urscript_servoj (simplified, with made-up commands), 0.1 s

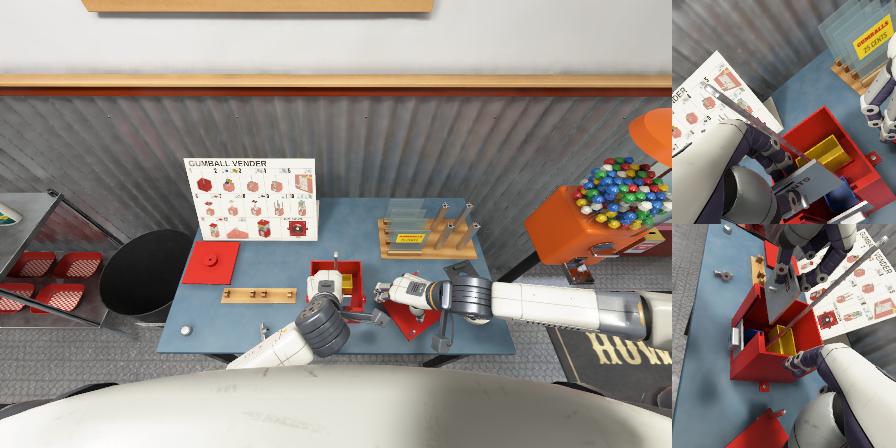R joints 41 61 -95 118 26 -27 23, 331 -161 171, 0 -1 -100, 51 86 -1, 96, tips 15 -11 123, 23 105 125, 6 105 125, -10 40 66, -21 39 59. L joints -1 14 -57 119 -28 -84 57, 346 6 211, 5 0 -100, -100 0 -5, 10, tips 15 -35 124, 23 -60 125, 6 -60 125, -10 -43 56, -22 -41 51. Torso joints 946. Base. Head 0 56. Camera 121 -1 865, 56 0 -83, 0 -100 0
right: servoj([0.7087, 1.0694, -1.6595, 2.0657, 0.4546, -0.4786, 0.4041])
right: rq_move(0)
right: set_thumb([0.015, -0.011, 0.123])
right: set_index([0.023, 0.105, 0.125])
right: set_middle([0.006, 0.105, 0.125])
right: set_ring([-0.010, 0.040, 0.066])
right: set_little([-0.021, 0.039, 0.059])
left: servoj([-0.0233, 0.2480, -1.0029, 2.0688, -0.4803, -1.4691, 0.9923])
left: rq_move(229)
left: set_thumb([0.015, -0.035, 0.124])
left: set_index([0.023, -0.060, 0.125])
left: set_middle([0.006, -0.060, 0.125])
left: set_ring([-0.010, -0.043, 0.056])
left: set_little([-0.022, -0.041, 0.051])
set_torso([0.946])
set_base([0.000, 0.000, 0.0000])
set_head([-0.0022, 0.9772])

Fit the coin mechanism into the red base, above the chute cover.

right: servoj([0.7080, 1.0689, -1.6589, 2.0665, 0.4534, -0.4796, 0.4051])
right: set_middle([0.006, 0.106, 0.125])
left: servoj([-0.0313, 0.2354, -1.0134, 2.0290, -0.4971, -1.4391, 1.0133])
left: rq_move(255)
left: set_thumb([0.016, -0.046, 0.120])
left: set_index([0.023, -0.055, 0.123])
left: set_middle([0.006, -0.054, 0.123])
left: set_little([-0.021, -0.041, 0.052])
set_head([-0.0035, 0.9771])
